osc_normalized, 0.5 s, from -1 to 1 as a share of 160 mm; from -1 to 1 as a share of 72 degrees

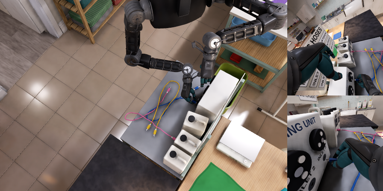R 448 4 55, 51 38 -77, 60 -80 0, 4, tips 17 33 125, 16 59 126, 7 45 63, -10 43 56. L 459 1 406, 1 0 -100, -94 34 -1, 42, tips 15 -8 124, 15 -85 125, 6 -44 74, -10 -40 66. Base. Camera 984 -396 1638, -39 6 -92, 26 96 -5

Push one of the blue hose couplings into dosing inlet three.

[0.029, -0.027, 0.000, -0.005, 0.008, -0.034, 1.00, 0.000, 0.000, 0.000, 0.000, 0.000, 0.000, 0.000, 0.000, 0.000, 0.000, 0.000, 0.000, 0.000, 0.000, 0.000, 0.000, 0.000, 0.000, 0.14, 0.000, 0.000, 0.000, 0.000, 0.000, 0.000, 0.000, 0.000, 0.000, 0.000, 0.000, 0.000, 0.000, 0.000, 0.000]
